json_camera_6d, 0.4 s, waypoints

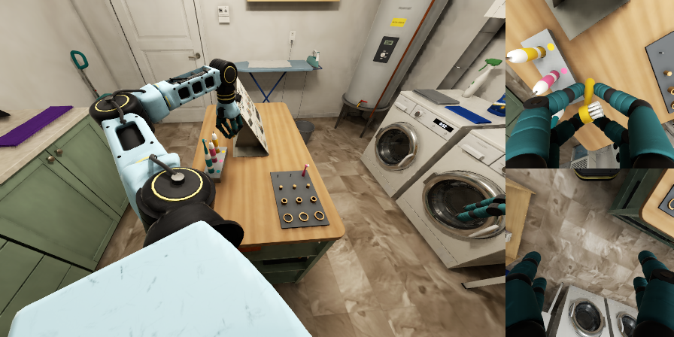R 476 128 305, 0 70 71, -52 -61 60, 112, tips 19 -66 131, 19 66 131, -19 66 131, -19 -66 131. L -89 -141 675, 1 70 71, 89 32 -33, 7, tips 19 11 131, 19 -12 131, -19 -6 128, -19 6 128. Base. Head 59 45. Camera 595, 0 -70 -71
{"right": {"position": [0.476, 0.128, 0.305], "rotation": [-0.856, 0.368, -0.363, -0.517, -0.610, 0.601], "gripper": 0.112, "thumb": [0.019, -0.066, 0.131], "index": [0.019, 0.066, 0.131], "middle": [-0.019, 0.066, 0.131], "ring": [-0.019, -0.066, 0.131]}, "left": {"position": [-0.089, -0.141, 0.675], "rotation": [0.454, -0.638, 0.622, 0.891, 0.317, -0.326], "gripper": 0.007, "thumb": [0.019, 0.011, 0.131], "index": [0.019, -0.012, 0.131], "middle": [-0.019, -0.006, 0.128], "ring": [-0.019, 0.006, 0.128]}, "base": [0.000, 0.000, 0.000], "head": [1.027, 0.793]}

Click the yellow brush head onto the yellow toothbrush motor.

{"right": {"position": [0.476, 0.128, 0.305], "rotation": [-0.856, 0.368, -0.362, -0.517, -0.611, 0.600], "gripper": 0.112, "thumb": [0.019, -0.066, 0.131], "index": [0.019, 0.066, 0.131], "middle": [-0.019, 0.066, 0.131], "ring": [-0.019, -0.066, 0.131]}, "left": {"position": [-0.173, -0.206, 0.705], "rotation": [0.485, -0.627, 0.609, 0.874, 0.349, -0.337], "gripper": 0.000, "thumb": [0.019, 0.004, 0.128], "index": [0.018, -0.001, 0.126], "middle": [-0.019, -0.002, 0.126], "ring": [-0.019, 0.002, 0.126]}, "base": [0.000, 0.000, 0.000], "head": [1.026, 0.793]}
